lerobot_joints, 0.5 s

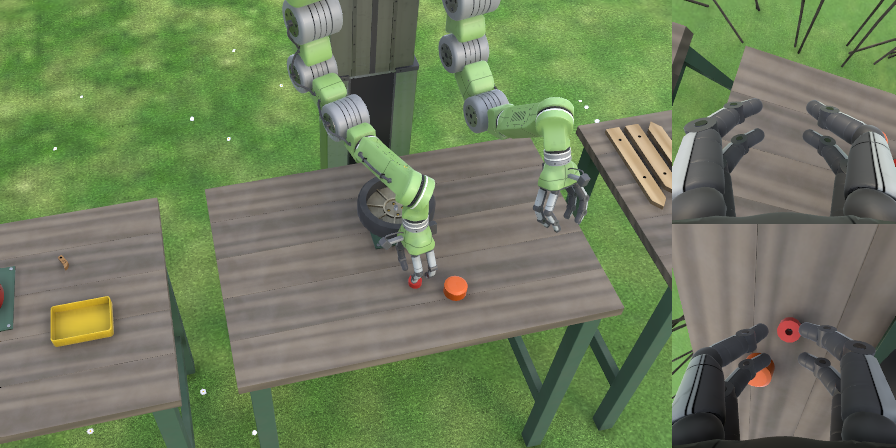R joints -17 -3 70 36 142 114 -31, 567 -53 64, 16 4 -99, -97 -18 -16, 31, tips 18 -23 147, 18 23 147, -18 23 147, -18 -23 147. L joints 10 2 44 88 130 134 -133, 592 287 188, 46 8 -88, 27 -96 5, 45, tips 18 30 146, 18 -30 146, -18 -30 146, -18 30 147. Torso joints 747. Base. Camera 1602 -488 1593, -62 14 -77, 23 97 0
{"right_j1.pos": -16.7, "right_j2.pos": -3.3, "right_j3.pos": 70.3, "right_j4.pos": 35.5, "right_j5.pos": 142.4, "right_j6.pos": 113.6, "right_j7.pos": -31.4, "right_grip.pos": 24, "right_thumb_x.pos": 18.4, "right_thumb_y.pos": -23.2, "right_thumb_z.pos": 146.5, "right_index_x.pos": 18.4, "right_index_y.pos": 23.4, "right_index_z.pos": 146.7, "right_middle_x.pos": -18.4, "right_middle_y.pos": 23.4, "right_middle_z.pos": 146.7, "right_ring_x.pos": -18.4, "right_ring_y.pos": -23.4, "right_ring_z.pos": 146.7, "left_j1.pos": 10.0, "left_j2.pos": 2.5, "left_j3.pos": 43.8, "left_j4.pos": 87.7, "left_j5.pos": 130.5, "left_j6.pos": 133.9, "left_j7.pos": -133.4, "left_grip.pos": 35, "left_thumb_x.pos": 17.9, "left_thumb_y.pos": 30.4, "left_thumb_z.pos": 146.4, "left_index_x.pos": 18.4, "left_index_y.pos": -30.2, "left_index_z.pos": 146.4, "left_middle_x.pos": -18.4, "left_middle_y.pos": -29.9, "left_middle_z.pos": 146.1, "left_ring_x.pos": -18.4, "left_ring_y.pos": 30.0, "left_ring_z.pos": 146.5, "t1.pos": 746.9, "forward.pos": 0.0, "left.pos": 0.0, "turn_left.pos": 0.0}

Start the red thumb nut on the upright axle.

{"right_j1.pos": -16.9, "right_j2.pos": 8.3, "right_j3.pos": 63.7, "right_j4.pos": 25.8, "right_j5.pos": 139.7, "right_j6.pos": 118.7, "right_j7.pos": -30.0, "right_grip.pos": 24, "right_thumb_x.pos": 18.4, "right_thumb_y.pos": -23.2, "right_thumb_z.pos": 146.6, "right_index_x.pos": 18.4, "right_index_y.pos": 23.2, "right_index_z.pos": 146.2, "right_middle_x.pos": -18.4, "right_middle_y.pos": 23.2, "right_middle_z.pos": 146.2, "right_ring_x.pos": -18.4, "right_ring_y.pos": -23.2, "right_ring_z.pos": 146.2, "left_j1.pos": 9.9, "left_j2.pos": 2.7, "left_j3.pos": 43.7, "left_j4.pos": 87.5, "left_j5.pos": 130.4, "left_j6.pos": 133.9, "left_j7.pos": -133.3, "left_grip.pos": 36, "left_thumb_x.pos": 17.9, "left_thumb_y.pos": 30.5, "left_thumb_z.pos": 146.4, "left_index_x.pos": 18.4, "left_index_y.pos": -29.7, "left_index_z.pos": 146.3, "left_middle_x.pos": -18.4, "left_middle_y.pos": -30.0, "left_middle_z.pos": 146.0, "left_ring_x.pos": -18.4, "left_ring_y.pos": 30.2, "left_ring_z.pos": 146.2, "t1.pos": 746.9, "forward.pos": 0.0, "left.pos": -0.1, "turn_left.pos": 0.0}
